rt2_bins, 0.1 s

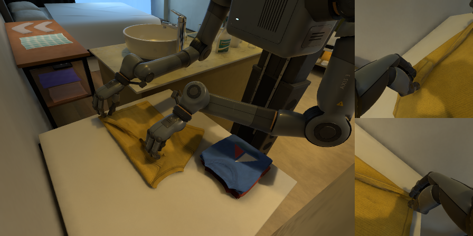R 591 -192 810, 23 5 -97, 95 20 23, 9, tips 17 35 123, 25 60 124, 6 60 124, -14 61 121. L 478 62 811, 19 5 -98, -96 -22 -20, 9, tips 17 -35 123, 25 -60 125, 6 -60 124, -14 -60 121. Base. Camera 615 430 1274, -38 -67 -64, -89 45 6

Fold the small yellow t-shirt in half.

0 126 128 128 128 130 128 204 128 126 127 129 131 128 128 130 128 128 131 128 126 127 128 128 131 128 200 128 129 128 128 125 128 128 126 128 128 126 128 128 128 128
